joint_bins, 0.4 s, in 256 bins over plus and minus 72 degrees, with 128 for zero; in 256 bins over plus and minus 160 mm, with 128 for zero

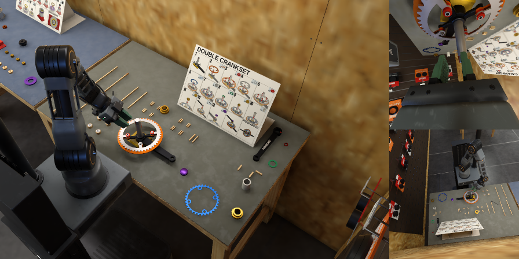R joints -38 15 141 -56 53 -28, 338 57 150, 28 -63 -73, 92 39 1, 28. Torso joints 584. Base. Camera -281 -723 1273, 51 36 -78, 58 -82 0

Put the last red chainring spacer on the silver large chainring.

128 116 127 135 136 116 77 128 128 128 128
